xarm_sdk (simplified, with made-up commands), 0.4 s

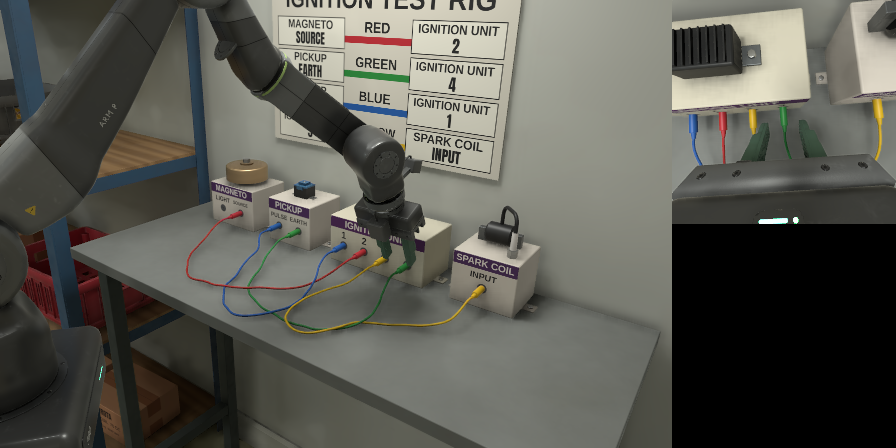R 677 190 76, 33 25 -91, 61 -79 0, 40. Camera 312 -665 496, 26 89 -37, 96 -27 2
arm.set_servo_cartesian([677.2, 189.6, 75.8, 179.8, -24.6, 37.5])
arm.set_gripper_position(311)

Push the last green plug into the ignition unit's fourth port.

arm.set_servo_cartesian([628.9, 151.6, 129.4, 179.8, -24.6, 37.5])
